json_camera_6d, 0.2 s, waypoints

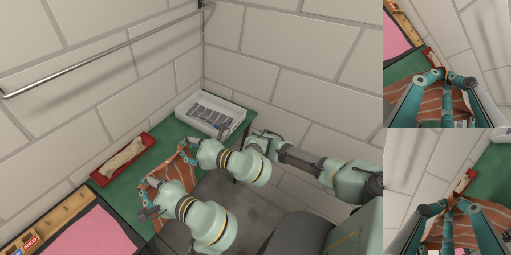R -26 57 661, -74 -19 65, 28 79 54, 1, tips 0 -3 148, 8 7 148, -8 8 148. L -128 156 572, -73 -19 65, -28 -80 -54, 0, tips 0 4 148, 9 -6 148, -8 -5 148. Base. Camera 1625, -3 -70 -72
{"right": {"position": [-0.026, 0.057, 0.661], "rotation": [0.617, -0.581, 0.531, 0.279, 0.792, 0.543], "gripper": 0.001, "thumb": [0.000, -0.003, 0.148], "index": [0.008, 0.007, 0.148], "middle": [-0.008, 0.008, 0.148]}, "left": {"position": [-0.128, 0.156, 0.572], "rotation": [-0.621, 0.575, -0.533, -0.276, -0.796, -0.538], "gripper": 0.000, "thumb": [0.000, 0.004, 0.148], "index": [0.009, -0.006, 0.148], "middle": [-0.008, -0.005, 0.148]}, "base": [0.000, 0.000, 0.000]}

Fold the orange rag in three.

{"right": {"position": [-0.041, 0.036, 0.655], "rotation": [0.616, -0.580, 0.533, 0.291, 0.796, 0.531], "gripper": 0.016, "thumb": [0.000, 0.016, 0.136], "index": [-0.014, -0.008, 0.131], "middle": [0.014, -0.007, 0.132]}, "left": {"position": [-0.142, 0.134, 0.565], "rotation": [-0.620, 0.573, -0.536, -0.286, -0.801, -0.525], "gripper": 0.018, "thumb": [0.000, -0.016, 0.136], "index": [-0.014, 0.009, 0.131], "middle": [0.014, 0.008, 0.131]}, "base": [0.000, 0.000, 0.000]}
